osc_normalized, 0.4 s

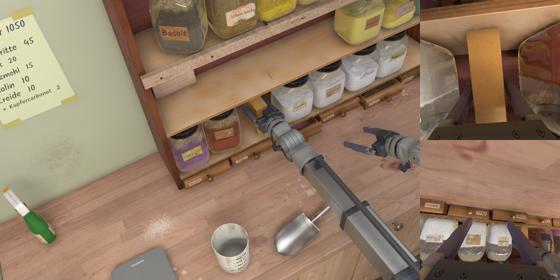R 694 -190 74, 87 0 -50, 0 100 0, 80. L 985 -3 144, 96 -20 -21, 20 98 0, 61. Camera 201 598 1184, 56 -30 -77, -59 -79 -13

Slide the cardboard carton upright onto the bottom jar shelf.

[0.000, 0.000, 0.000, 0.000, 0.000, 0.000, -1.00, -0.372, 0.070, -0.006, 0.002, 0.006, 0.000, -0.52]
